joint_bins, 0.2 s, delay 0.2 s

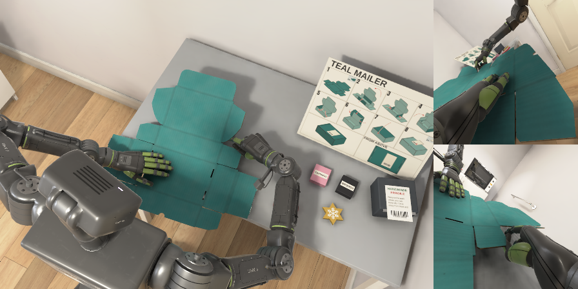R joints 36 34 -32 74 104 -58 -70, 557 -143 814, 19 47 -86, 33 80 51, 0, tips 33 78 94, 28 107 123, 6 40 64, -10 38 59, -22 37 55. L joints 64 65 -110 119 81 -3 -29, 345 126 756, 17 -30 -94, -33 88 -34, 37, tips 62 -99 76, 27 -144 96, 3 -157 97, -18 -148 94, -40 -124 84. Torso joints 374. Base. Camera -119 -348 2136, 44 19 -88, 43 -90 1

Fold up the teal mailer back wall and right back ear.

136 129 126 129 136 104 122 0 128 128 128 129 128 127 128 128 128 128 128 128 128 128 128 135 127 120 129 131 131 128 43 124 127 127 128 128 128 128 129 129 128 129 129 128 128 128 127 128 128 128
